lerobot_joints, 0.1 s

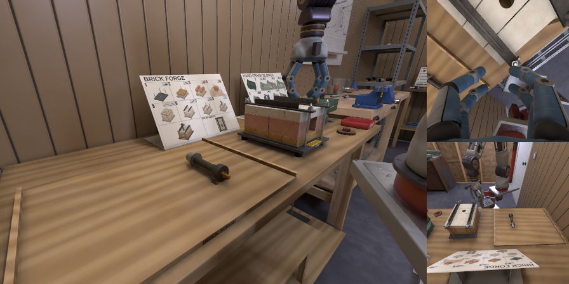R joints 65 13 126 0 41 97, 437 -377 1032, 1 -1 -100, -95 -30 -1, 40, tips 19 -29 147, 18 27 147, -18 27 147, -18 -27 147. Torso joints 457. Base. Camera 501 288 1096, 30 -89 -34, -95 -32 -1
{"j1.pos": 64.8, "j2.pos": 13.3, "j3.pos": 125.5, "j4.pos": 0.4, "j5.pos": 40.7, "j6.pos": 97.4, "grip.pos": 31, "thumb_x.pos": 18.7, "thumb_y.pos": -28.6, "thumb_z.pos": 147.0, "index_x.pos": 18.4, "index_y.pos": 27.1, "index_z.pos": 146.9, "middle_x.pos": -18.4, "middle_y.pos": 27.5, "middle_z.pos": 146.7, "ring_x.pos": -18.4, "ring_y.pos": -26.9, "ring_z.pos": 146.6, "t1.pos": 456.9, "forward.pos": 0.0, "left.pos": 0.0, "turn_left.pos": 0.0}

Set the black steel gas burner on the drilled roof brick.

{"j1.pos": 60.9, "j2.pos": 12.6, "j3.pos": 127.5, "j4.pos": 0.8, "j5.pos": 38.9, "j6.pos": 78.6, "grip.pos": 40, "thumb_x.pos": 18.1, "thumb_y.pos": -33.4, "thumb_z.pos": 146.7, "index_x.pos": 18.4, "index_y.pos": 33.3, "index_z.pos": 146.6, "middle_x.pos": -18.4, "middle_y.pos": 33.1, "middle_z.pos": 146.7, "ring_x.pos": -18.4, "ring_y.pos": -33.2, "ring_z.pos": 146.4, "t1.pos": 457.0, "forward.pos": 0.0, "left.pos": 0.0, "turn_left.pos": 0.0}
